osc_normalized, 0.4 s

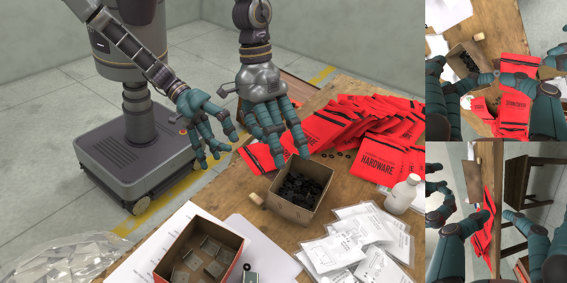R 161 734 17, 1 94 -35, 0 -35 -94, 29, tips 0 -30 232, 37 164 207, 0 28 235, -37 164 206. L 194 880 125, 7 33 -94, -40 -85 -33, 10, tips 0 22 208, 37 -131 229, 0 -16 211, -37 -137 227. Camera 825 1182 691, -60 -47 -65, -65 76 5

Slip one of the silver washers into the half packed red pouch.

[0.044, -0.186, 0.107, -0.056, 0.004, 0.020, 0.71, 0.000, 0.000, 0.000, 0.000, 0.000, 0.000, 0.000, 0.000, 0.000, 0.000, 0.000, 0.000, -0.021, -0.037, 0.015, 0.017, -0.107, 0.340, 1.00, 0.000, 0.000, 0.000, 0.000, 0.000, 0.000, 0.000, 0.000, 0.000, 0.000, 0.000, 0.000]
